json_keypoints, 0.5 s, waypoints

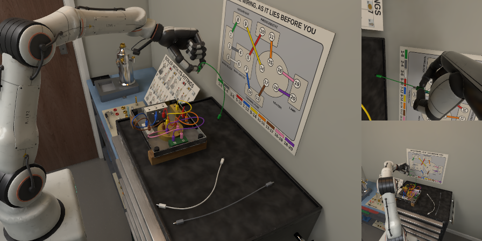R 719 209 237, 35 -73 -59, 90 43 0, 0, tips 25 52 154, 26 79 157, 9 63 92, -14 60 82, -31 58 74. Base. Camera 238 -651 740, 34 72 -60, 91 -42 0
{"arm": {"points": [677.3, 296.6, 308.5, 709.9, 205.1, 237.3, 728.0, 213.7, 237.3], "thumb": [25.3, 52.2, 154.3], "index": [26.4, 78.7, 157.4], "middle": [8.8, 63.0, 91.9], "ring": [-13.9, 60.2, 81.5], "little": [-30.8, 58.2, 74.1]}, "base": [0.0, 0.0, 0.000]}

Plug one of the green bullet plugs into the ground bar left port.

{"arm": {"points": [642.4, 336.4, 229.9, 632.1, 240.7, 157.5, 652.1, 240.6, 157.5], "thumb": [26.3, 57.2, 152.3], "index": [26.4, 73.7, 154.4], "middle": [8.9, 64.2, 89.0], "ring": [-14.9, 61.1, 79.9], "little": [-30.7, 59.0, 72.5]}}
